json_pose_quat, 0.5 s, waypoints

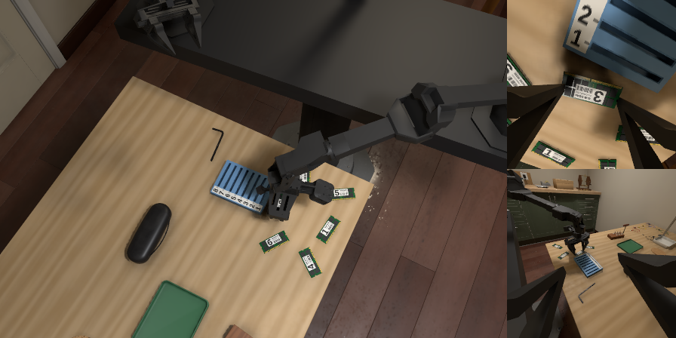R 285 -295 284, 58 72 -36, 81 -48 34, 66. L 451 17 14, 4 2 -100, -99 -16 -4, 66. Camera 852 153 1162, -37 -19 -91, -40 92 -3
{"right": {"position": [0.285, -0.295, 0.284], "rotation": [0.145, -0.667, -0.488, -0.545], "gripper": 0.066}, "left": {"position": [0.451, 0.017, 0.014], "rotation": [0.019, -0.761, 0.648, -0.011], "gripper": 0.066}}

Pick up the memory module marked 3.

{"right": {"position": [0.284, -0.295, 0.283], "rotation": [0.145, -0.668, -0.489, -0.543]}, "left": {"position": [0.452, 0.017, 0.015], "rotation": [0.024, -0.760, 0.650, -0.011]}}
